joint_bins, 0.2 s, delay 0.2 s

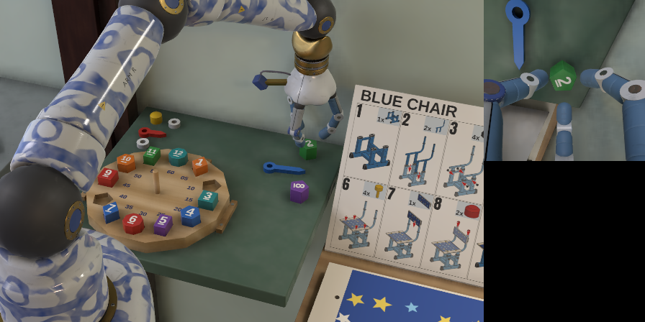R joints 1 66 -40 62 43 63 -27, 647 -202 56, 7 1 -100, 97 -24 6, 40, tips 0 -28 147, 24 14 147, -24 14 147. Torso joints 542. Base. Camera -544 -453 935, 75 24 -62, 30 -95 0

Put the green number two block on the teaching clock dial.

128 128 128 128 128 128 128 71 128 128 128 128 128 128 128 128 128 128 128 128 128
